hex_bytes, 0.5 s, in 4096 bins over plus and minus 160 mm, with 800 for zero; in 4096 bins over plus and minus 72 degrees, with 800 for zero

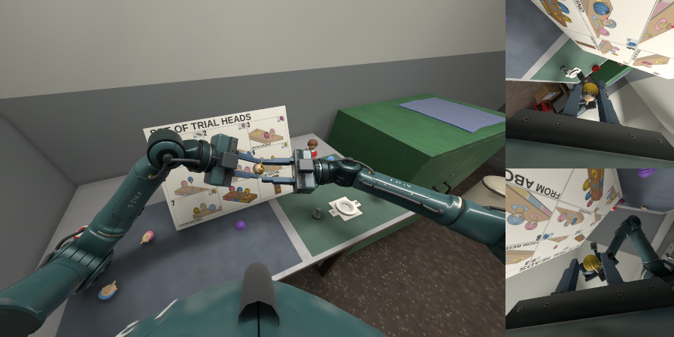R 36 303 337, -100 1 4, -4 42 -91, 40. L 4 287 329, 80 51 32, 15 -69 71, 29. Base. Camera 474, 0 66 75, 100 0 0

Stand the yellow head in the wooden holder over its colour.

8078107EA7D984D909A207FF8057FD7B47FC907D23800800800
